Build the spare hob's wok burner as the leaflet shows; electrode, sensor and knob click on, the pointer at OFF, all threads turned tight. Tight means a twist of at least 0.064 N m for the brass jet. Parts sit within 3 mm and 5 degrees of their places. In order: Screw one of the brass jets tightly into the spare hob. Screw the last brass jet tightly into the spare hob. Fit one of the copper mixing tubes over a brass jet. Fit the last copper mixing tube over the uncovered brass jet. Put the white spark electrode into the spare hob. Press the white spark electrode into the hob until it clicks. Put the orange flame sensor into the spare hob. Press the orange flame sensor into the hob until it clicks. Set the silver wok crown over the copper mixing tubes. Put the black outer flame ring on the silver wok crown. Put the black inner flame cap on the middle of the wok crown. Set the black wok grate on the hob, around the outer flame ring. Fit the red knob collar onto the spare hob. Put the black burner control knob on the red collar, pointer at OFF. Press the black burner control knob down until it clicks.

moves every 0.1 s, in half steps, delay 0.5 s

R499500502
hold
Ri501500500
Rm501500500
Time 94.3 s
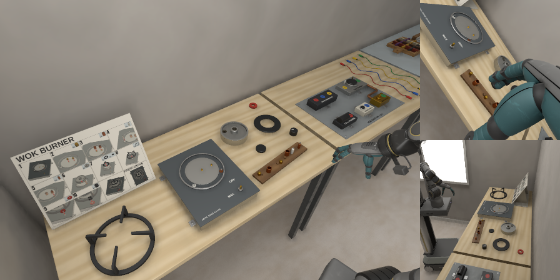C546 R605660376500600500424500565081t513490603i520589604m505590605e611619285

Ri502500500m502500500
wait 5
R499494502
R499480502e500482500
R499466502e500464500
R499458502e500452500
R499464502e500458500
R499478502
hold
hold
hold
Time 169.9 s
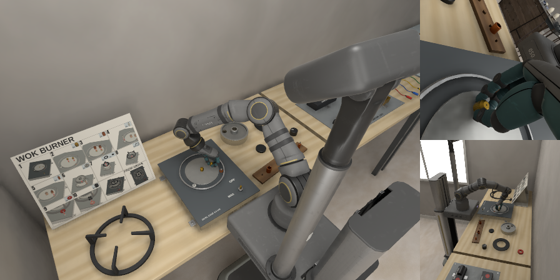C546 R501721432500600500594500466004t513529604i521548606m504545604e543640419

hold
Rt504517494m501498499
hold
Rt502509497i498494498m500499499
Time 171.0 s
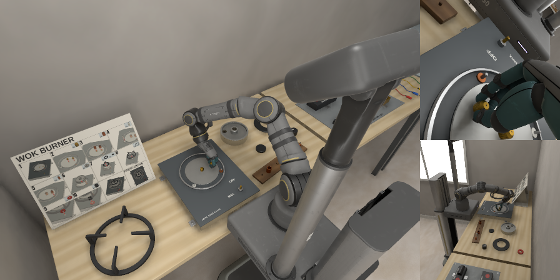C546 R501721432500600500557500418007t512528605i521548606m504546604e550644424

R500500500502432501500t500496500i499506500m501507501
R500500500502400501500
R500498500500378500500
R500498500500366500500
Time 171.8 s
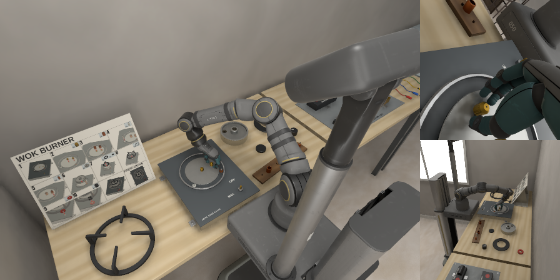C546 R501721432499600500587501452025t513520604i520558606m505558605e548645424

R500498500501362498500
R502500501501362498500
R503500499502362501500
R503500499500362500500e593452467
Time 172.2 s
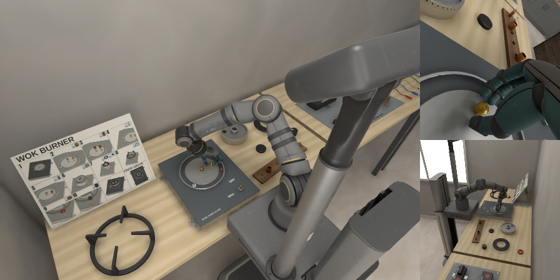C546 R501720432499600500596501529025t513520604i520558606m505558605e547640421

R503500499500362500500
R503500499501362498500e605474470
R502500501500362500500
R502500501500362500500
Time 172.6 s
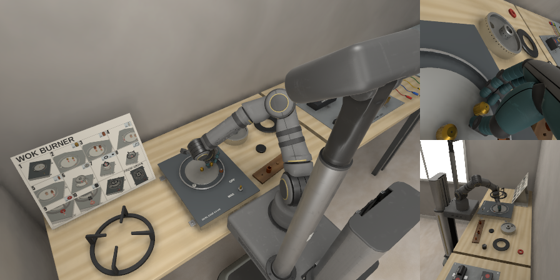C546 R501720433499600500545500589025t513520604i520558606m505558605e555631416

R502498501501376503500
R502498501501402503500e514480469
R500502500499428502500e444456445
R497498505499444502500e404450431
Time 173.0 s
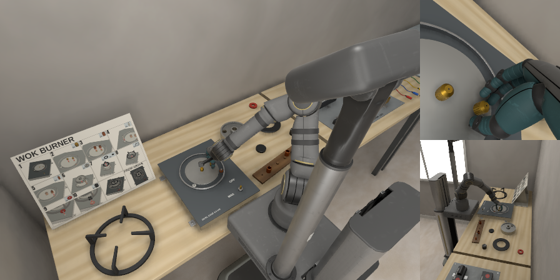C546 R501721432500600500466500594025t513520604i520558606m505558605e570623411

R495492506501448503500
R495492506501440503500
R496494505501416503500
R499498502500388500500
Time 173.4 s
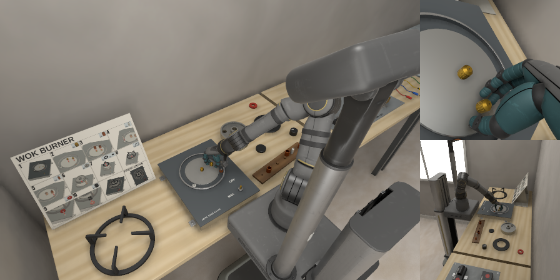C546 R501721432500600500414500551025t513520604i520558606m505558605e581621406

R503500499501370498500
R506502501499364497500
R506502501501362498500
R504502502501362498500
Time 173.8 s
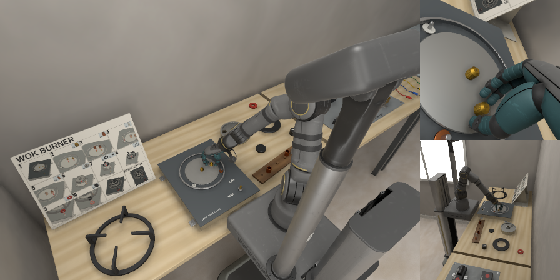C546 R501720432499600501402499520025t513520604i520558606m505558605e568615397

R504502502501362498500
R502500501501362498500
R502500501501362498500
R502500501501362498500
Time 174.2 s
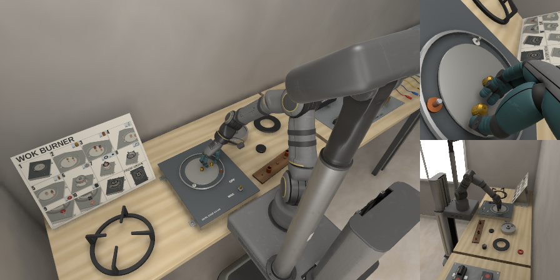C546 R500720432499600500414499448025t513520604i520558606m505558605e565620406

R503500499501362498500
R501498498501370498500
R499498497501390498500
R500498500500418500500
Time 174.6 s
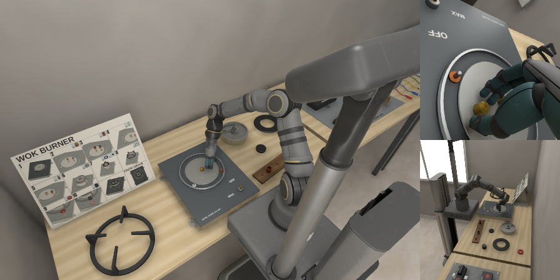C546 R501720432499600500479500402025t513520604i520558606m505558605e557631417

R500498500500452500500
hold
hold
hold
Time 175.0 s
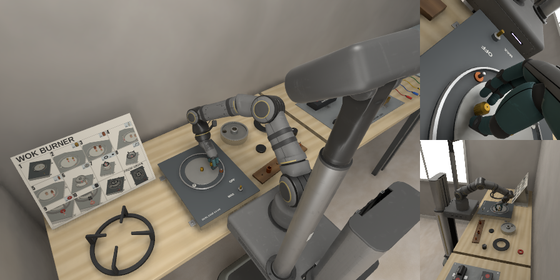C546 R501721432499600500554500416025t513520604i520558606m505558605e547638419

R502500501t500502500i500498500m500499500
R502502501503500499500t500506500i500494500m500496500
R499502502i500494500
Rt500505500i500493500m500495500
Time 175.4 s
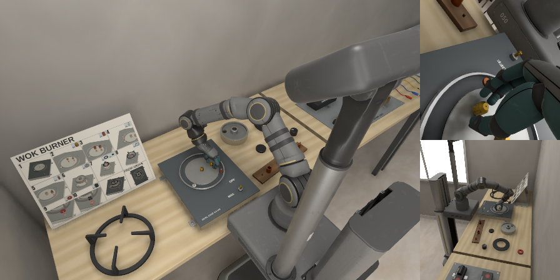C546 R501720432499600500576500435025t513520604i520558606m505558605e543639418

Rt500504500i500493499m500495500
R502500501500504500500t500504500m500495500
R502500501499522502500t500504500i500499500m500495500
R502500501499548502500t500502499i500498499m500500499
R502500501499584502500t500507497i499495498m500498498
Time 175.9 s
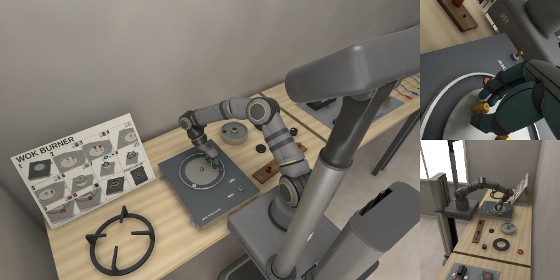C546 R501721432500600501576501435017t513524605i520554606m505555605e543639418

R502500501500612500500t501512496i499493498m500497498
R502498501498630499500t502509497i499495499m500497499
R500498500497638501500t503510497i499495498m500497499
R500498500497640501500t503512496i498494498m500496499
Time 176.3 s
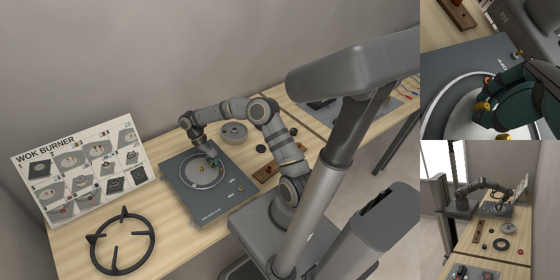C546 R501721432500600501574501432009t513527605i520549606m505549605e543639418

R500498500499640502500t503514495m500496498e564440464
R500498500499640502500t503511496i498495498m500497498
R500498500499640502500m500498499
R500498500499640502500t503513496i499494498m500497499
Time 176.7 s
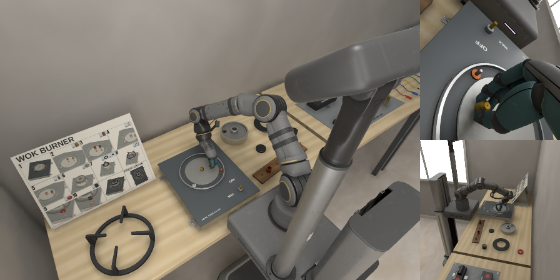C546 R501721432500600501526501403007t511529604i520548605m505549604e549637419

R500498500499640502500t503515495i499493498
R500498500499638502500t504517494i499493497m499496498
R500498500500634500500
R500498500500614500500
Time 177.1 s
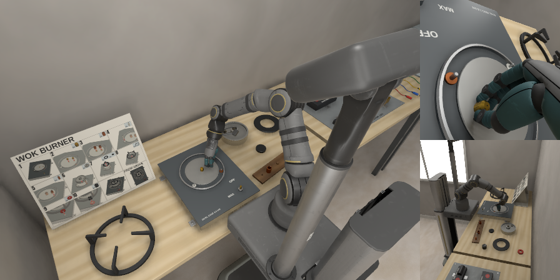C546 R501721432500600501447501415006t512529604i520548605m505548604e560628415

R503502499499592497500
R503502499499574497500e577528538
R501498498498568499500
R498496499500584500500
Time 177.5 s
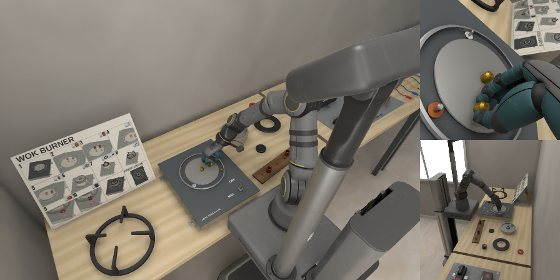C546 R501721432499600500402499481006t512528604i520547605m505547604e567618404

R495496502501608503500t504513495i497489496m500493497e500532547
R495496502503628504500
R496496503503636504500e420522538
R496496503502638501500i497488496m501496498
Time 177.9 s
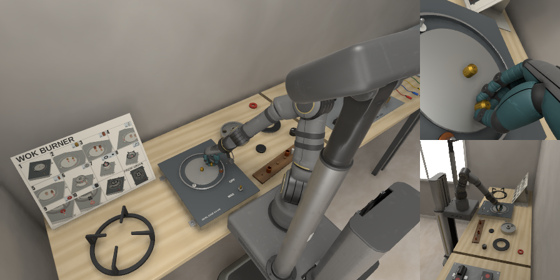C546 R501721432501600500409500540005t512530603i521548605m504548604e573617400

R496496503502638501500
R496496503500640500500e402546535
R497496501500640500500
R497498501500640500500
